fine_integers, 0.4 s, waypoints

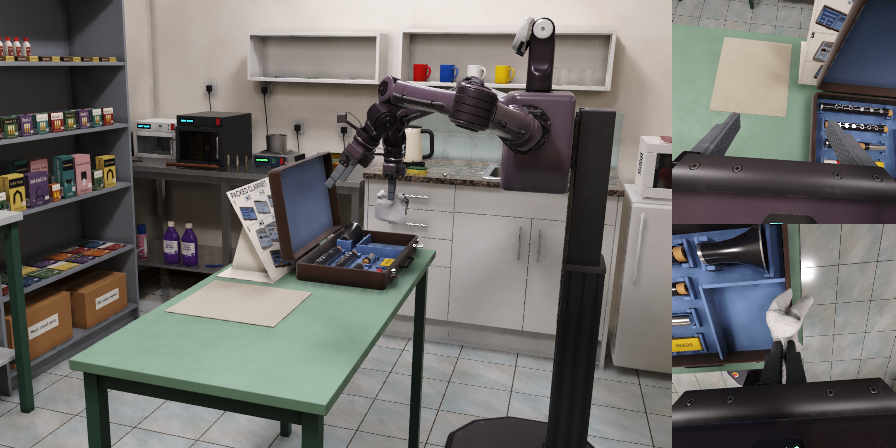R 526 -264 189, 0 0 -100, 0 -100 0, 4. L 549 306 336, 58 1 -82, 0 -100 -1, 104. Base. Camera 1 2052 650, 29 -93 -23, -95 -30 2
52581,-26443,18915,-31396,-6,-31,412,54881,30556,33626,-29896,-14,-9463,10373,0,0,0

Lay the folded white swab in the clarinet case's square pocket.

52631,-26417,18911,-31418,-12,-29,351,54932,30592,33598,-29906,-15,-9456,10373,-663,-4699,-73
